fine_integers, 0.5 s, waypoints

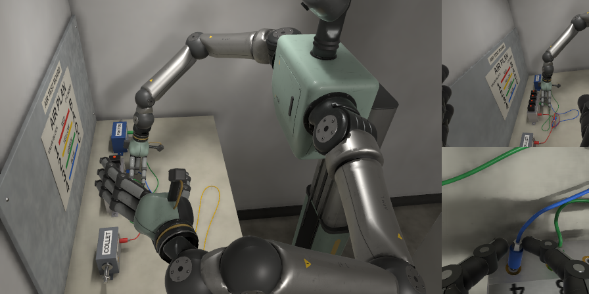R 603 -277 926, 23 12 -97, -12 99 10, 13, tips 0 -16 145, 23 102 129, 0 14 147, -23 102 129. L 510 359 1484, 28 -96 -10, -91 -23 -34, 126, tips 0 76 145, 23 -74 147, 0 -74 147, -23 -74 147. Base. Camera 472 839 1939, -15 -76 -63, -99 15 5
60341,-27718,92607,-1590,28922,1631,1285,0,-1641,14456,2303,10239,12930,0,1414,14675,-2303,10237,12945,51049,35912,148424,13425,-14342,15879,12610,0,7573,14486,2303,-7409,14653,0,-7409,14653,-2303,-7409,14653,0,0,0

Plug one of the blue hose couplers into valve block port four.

60884,-27751,92807,-1591,28925,1628,0,0,-294,13997,2303,9732,13328,0,-806,13715,-2303,9929,13142,51057,35923,148416,13423,-14351,15890,12610,0,7576,14485,2303,-7410,14652,0,-7410,14652,-2303,-7410,14652,12,0,0
